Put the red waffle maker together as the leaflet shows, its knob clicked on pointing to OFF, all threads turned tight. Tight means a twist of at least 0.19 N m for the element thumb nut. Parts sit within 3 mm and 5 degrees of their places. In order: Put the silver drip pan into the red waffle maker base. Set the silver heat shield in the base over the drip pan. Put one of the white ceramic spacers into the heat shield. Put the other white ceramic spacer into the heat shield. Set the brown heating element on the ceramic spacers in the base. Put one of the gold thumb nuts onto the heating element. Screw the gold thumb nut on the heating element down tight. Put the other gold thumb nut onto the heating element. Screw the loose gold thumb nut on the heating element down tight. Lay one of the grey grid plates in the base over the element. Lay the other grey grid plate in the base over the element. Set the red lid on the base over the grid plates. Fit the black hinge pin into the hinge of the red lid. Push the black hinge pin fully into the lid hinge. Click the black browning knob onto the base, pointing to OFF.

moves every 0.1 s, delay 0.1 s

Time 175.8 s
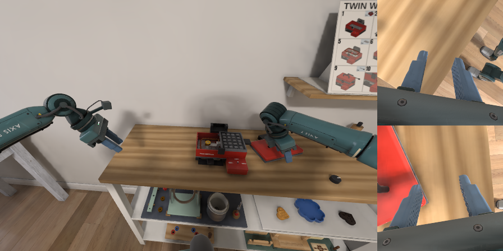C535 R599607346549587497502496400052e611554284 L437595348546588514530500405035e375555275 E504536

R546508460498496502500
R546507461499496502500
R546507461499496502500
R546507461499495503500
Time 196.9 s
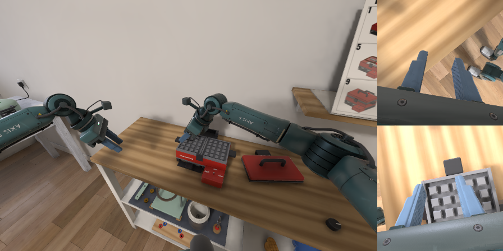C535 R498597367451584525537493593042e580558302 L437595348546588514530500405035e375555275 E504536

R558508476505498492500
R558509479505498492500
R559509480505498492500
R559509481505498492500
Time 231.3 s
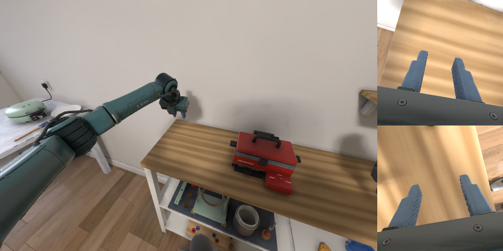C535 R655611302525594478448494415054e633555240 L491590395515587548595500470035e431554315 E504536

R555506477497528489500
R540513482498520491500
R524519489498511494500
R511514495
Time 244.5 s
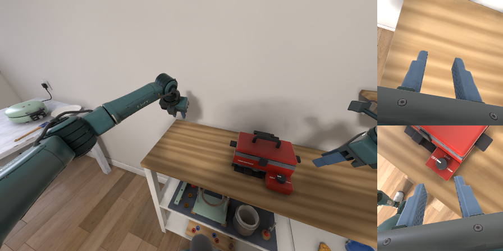C535 R595579319479590539589500546040e634542229 L491590395515587548595500470035e431554315 E504536

done
